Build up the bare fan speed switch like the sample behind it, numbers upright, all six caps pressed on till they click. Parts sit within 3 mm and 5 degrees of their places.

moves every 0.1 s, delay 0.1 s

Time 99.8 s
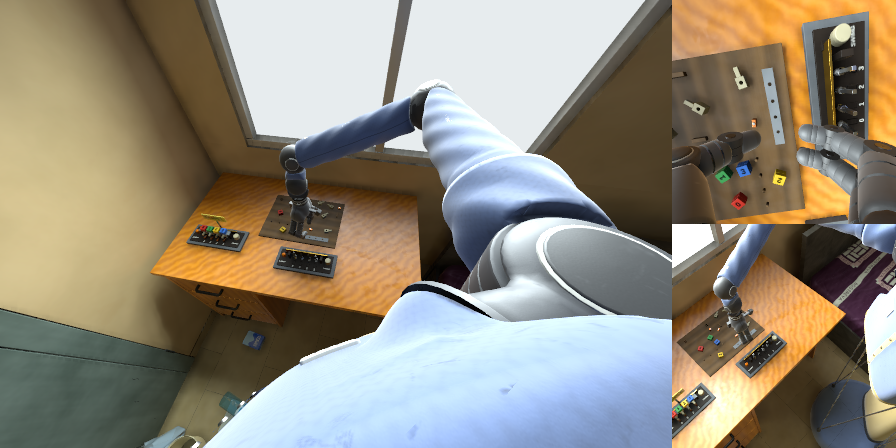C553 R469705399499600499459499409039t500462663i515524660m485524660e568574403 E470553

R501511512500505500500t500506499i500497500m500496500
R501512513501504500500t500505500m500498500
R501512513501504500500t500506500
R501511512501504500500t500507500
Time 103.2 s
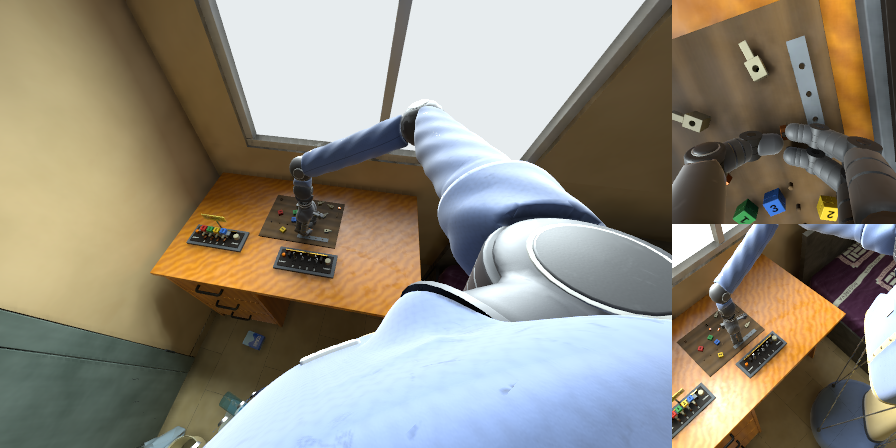C553 R471725413499600500447499415000t500488659i515511661m485510660e565585401 E470553

Rt500502498
hold
Ri500497499m500499500
Rm500499500
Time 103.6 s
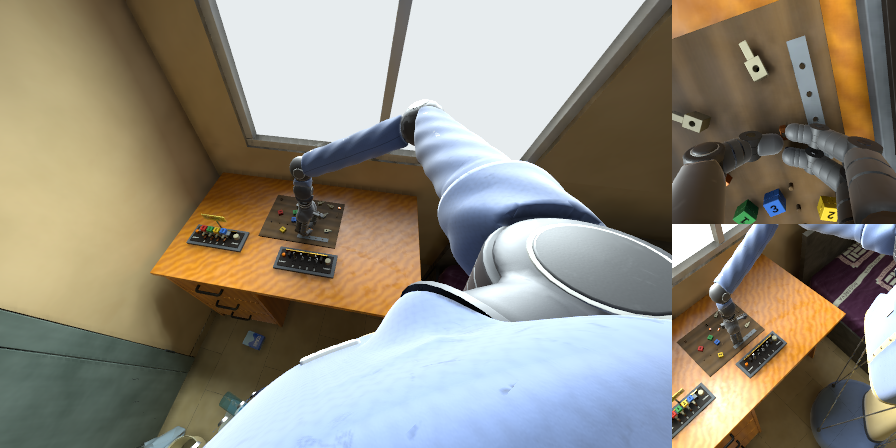C553 R471726413499600499447499415000t500488659i515511660m485509659e565585401 E470553

hold
hold
R500496499
R500494498
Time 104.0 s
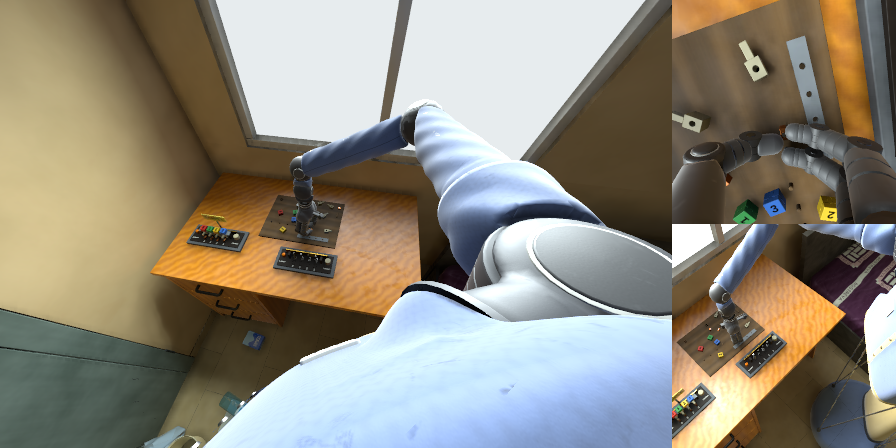C553 R471726413499600499447499415000t500488659i515511660m485508659e565585401 E470553

R499491497501498500500
R498488494501495500500
R497485486502488500500
R495483479503480500500
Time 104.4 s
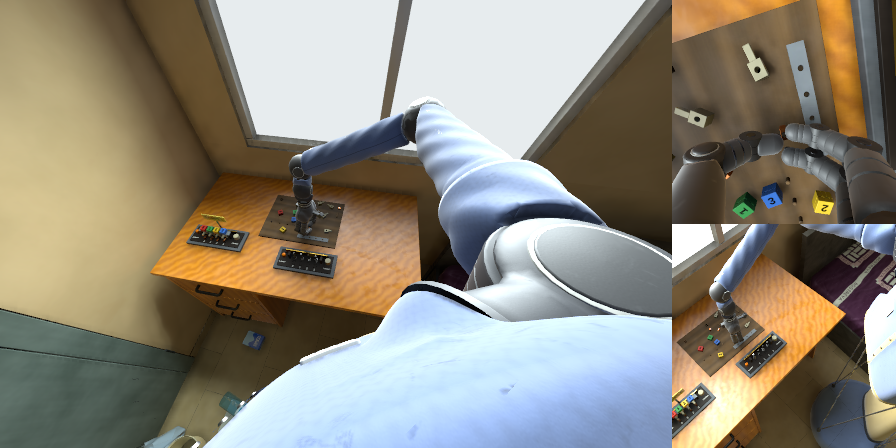C553 R471722412499600500451500413000t500488659i515511660m485508659e566583401 E470553

R492482472503472500500
R491482466504466500500e493486503
R490482464505464499500e490483504
R490482464505464499500e488486503
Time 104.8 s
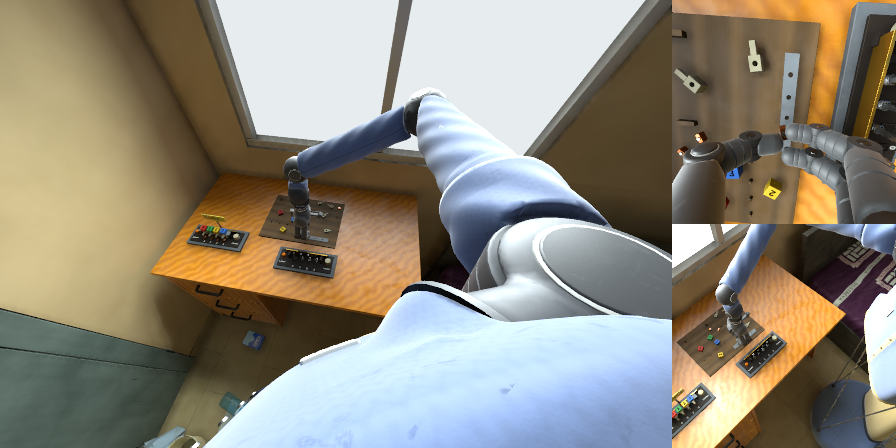C553 R468715400497600505489505401000t500488659i515511660m485508659e565577402 E470553

R489484464505464498500e486488503
R490486464505464498500e481488502
R489489464505464497500
R490492464505465496500
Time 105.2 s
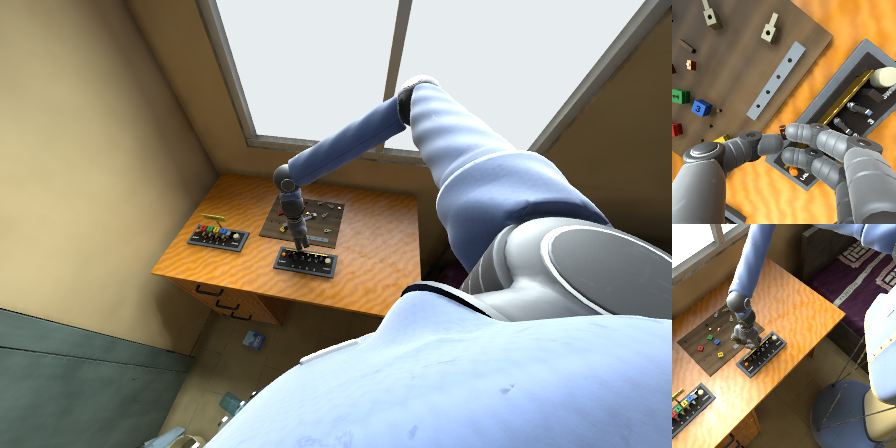C553 R463709385495599512544513411000t500488659i515511660m485508659e558571404 E470553

R491495465505466496500
R491499468505468496500e474496500
R493504473504474497500
R494508480503481498500
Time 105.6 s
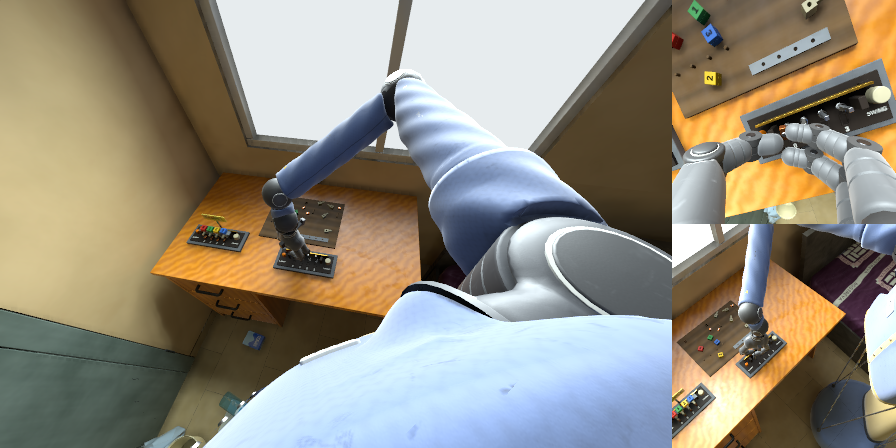C553 R459707371493598517583515447000t500488659i515511660m485508659e546568404 E470553

R497514487502488498500
R498517493501495499500
R499518497
R500516499500499500500
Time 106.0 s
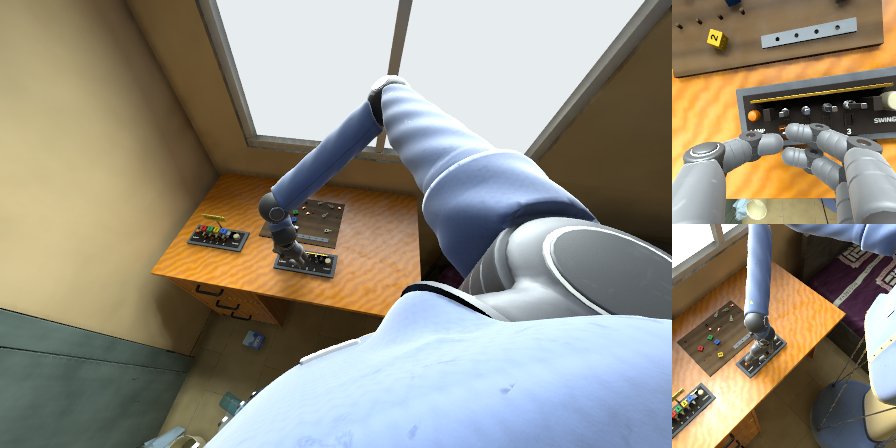C553 R457713365492598518593514465000t500488659i515511660m485508659e539572403 E470553

R500511499
R500505498
hold
hold
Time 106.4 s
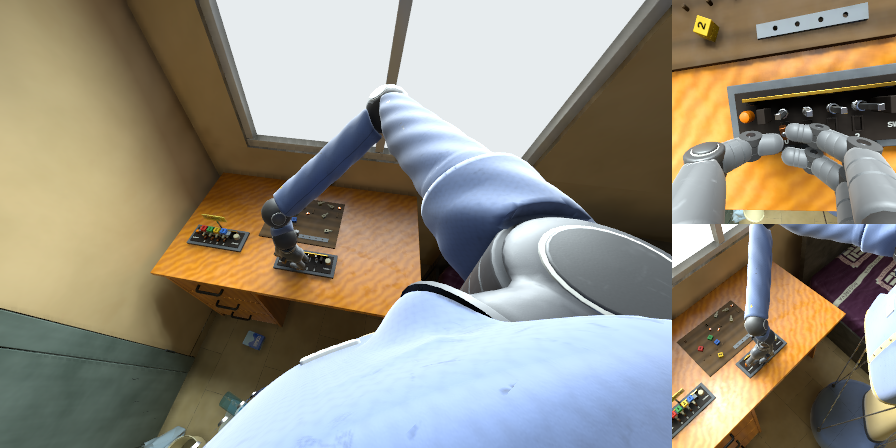C553 R457719365492598518593514466000t500488659i515511660m485508659e539576403 E470553

hold
hold
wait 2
R499503499500502501500
R499506499500503501500
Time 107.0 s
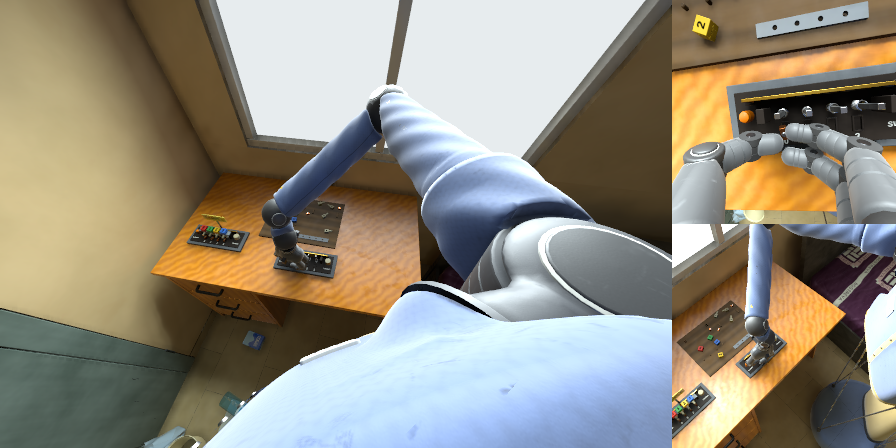C553 R457719365492598518593514465000t500488659i515511660m485508659e539576403 E470553

R499506499500502500500
R499504499
R500502498
R500500496
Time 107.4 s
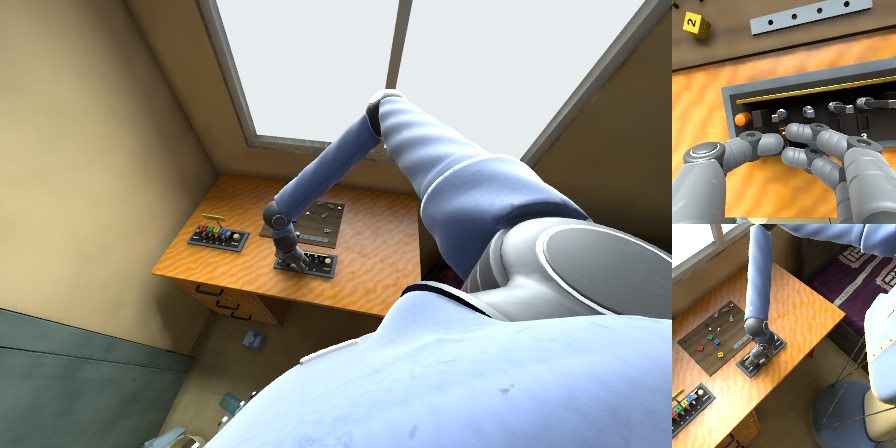C553 R457722365492598518592514463000t500488659i515511660m485508659e539579402 E470553

R501500496
hold
R499500498499500497500
R498500498499500495500
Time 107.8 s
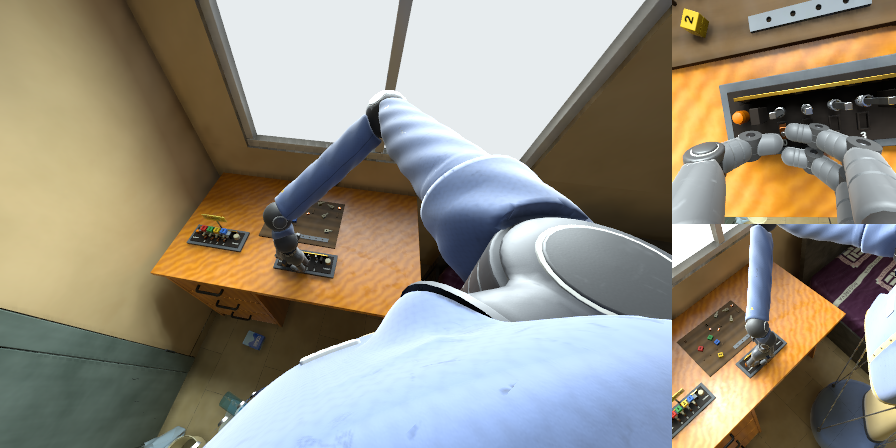C553 R457722364492598518592514463000t500487659i515510660m485508659e539579402 E470553

Rt500503498
R500498499500500500500
Re504498501
hold
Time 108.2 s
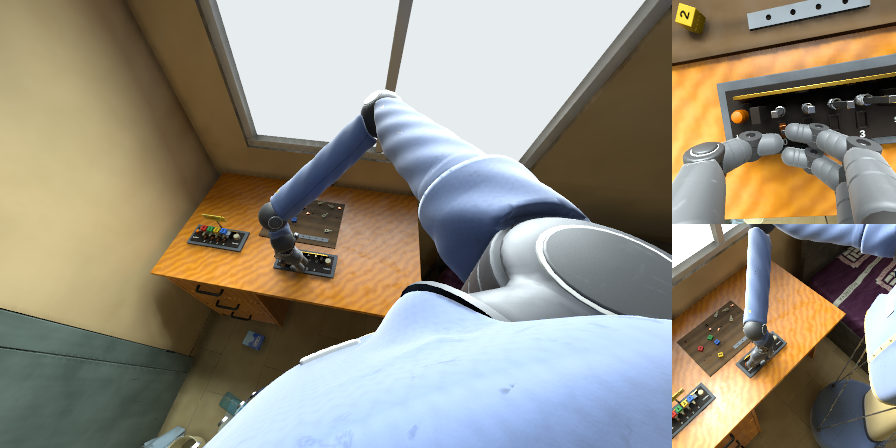C553 R458722364495598517592511463000t500487659i515511660m485508659e536579402 E470553

R500499499
hold
hold
hold
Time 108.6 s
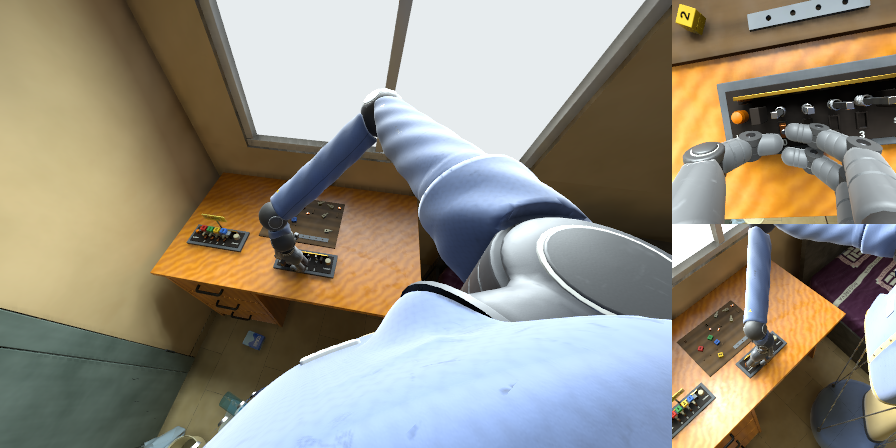C553 R457722364495598517592511463000t500487659i515511661m485508659e536578402 E470553

Rt500501499i500498499
Rt500501500i500499500
Rt500498500i500502500m500502500
Rt500497500i500503500m500503500
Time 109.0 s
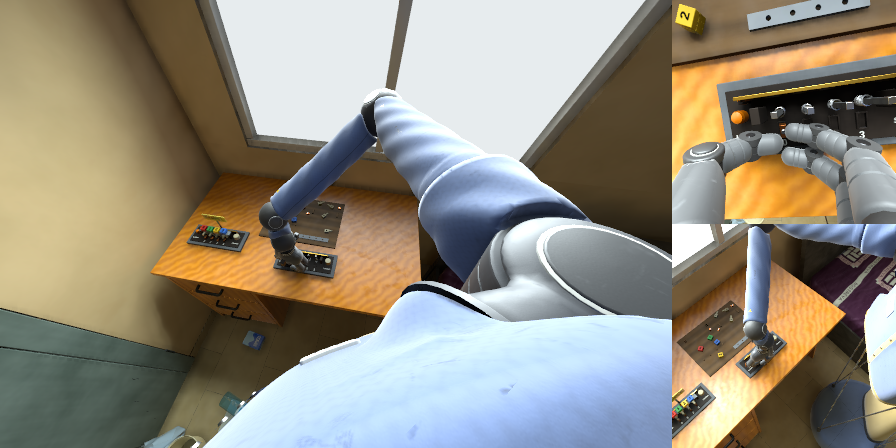C553 R457722364495598517592511463000t500487659i515511661m485508659e536578402 E470553

Rt500496500i500505500m500505500
Rt500498500i500503500m500504501
Rm500503501
Rm500502501
